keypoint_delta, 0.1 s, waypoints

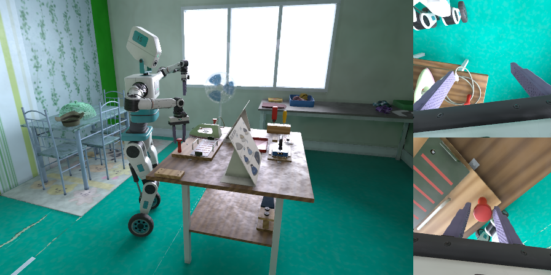R -182 573 1628, 0 100 -1, -92 0 -40, 51. L -199 369 2365, 0 100 0, -2 0 100, 128. Base. Camera 679, 0 32 95, 100 0 0

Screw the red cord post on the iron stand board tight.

R499500500471499533532499466 L499500500502500500502500500 B500499500
